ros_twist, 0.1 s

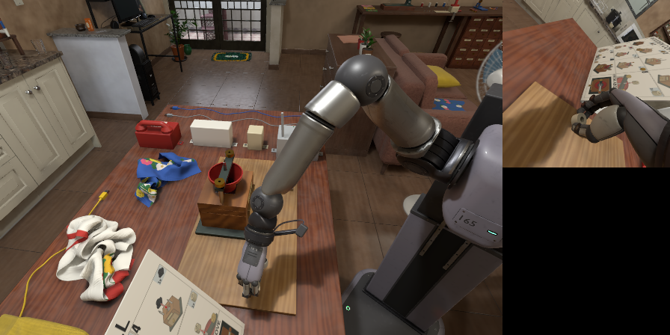R 510 -300 911, 0 1 -100, 93 36 0, 14, tips 13 24 104, 20 50 105, 5 52 105, -8 34 51. Base. Camera 713 -104 1501, -54 -54 -65, -70 72 -1

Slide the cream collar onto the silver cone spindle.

twist: {linear: {x: -0.001, y: -0.004, z: 0.241}, angular: {x: 0.00, y: 0.00, z: 0.00}}
gripper: {position: 0.000}
thumb: {thumb_x: 0.000, thumb_y: 0.000, thumb_z: 0.000}
index: {index_x: 0.000, index_y: 0.000, index_z: 0.000}
middle: {middle_x: 0.000, middle_y: 0.000, middle_z: 0.000}
ring: {ring_x: 0.000, ring_y: 0.000, ring_z: 0.000}
cmd_vel: {linear: {x: 0.000, y: 0.000}, angular: {z: 0.00}}
